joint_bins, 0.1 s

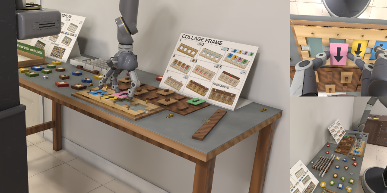R joints 46 55 25 121 -81 24 -42, 446 -158 60, 1 0 -100, 19 98 1, 51, tips 0 -38 176, 30 111 168, 0 36 178, -30 110 168. Torso joints 923. Base. Camera -802 -980 539, 82 47 -32, 51 -86 6

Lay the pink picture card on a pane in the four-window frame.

126 130 125 127 125 125 133 60 128 128 128 128 128 128 128 128 128 128 128 128 128 128 128 128
